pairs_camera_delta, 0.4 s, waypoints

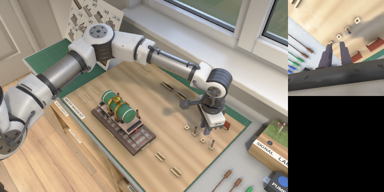R 212 112 819, 4 66 75, -21 -73 65, 20. Base. Camera 817, -5 -66 -75

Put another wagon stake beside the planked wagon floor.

position x=+35 y=+29 z=+5 rotation rx=-1.4 ry=-19.4 rz=-23.0
